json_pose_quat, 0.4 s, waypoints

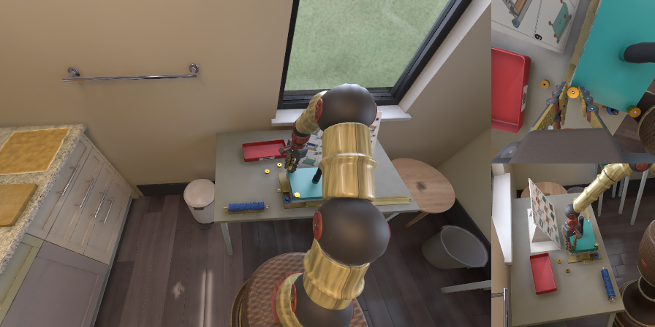R 584 -221 97, 0 0 -100, -98 -18 0, 23. Base. Camera 50 168 951, 58 -16 -80, -27 -96 0
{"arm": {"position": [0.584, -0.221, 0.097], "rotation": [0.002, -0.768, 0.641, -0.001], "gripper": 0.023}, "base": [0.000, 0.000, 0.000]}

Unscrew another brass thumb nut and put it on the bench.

{"arm": {"rotation": [0.002, -0.970, 0.244, 0.000], "gripper": 0.018}}
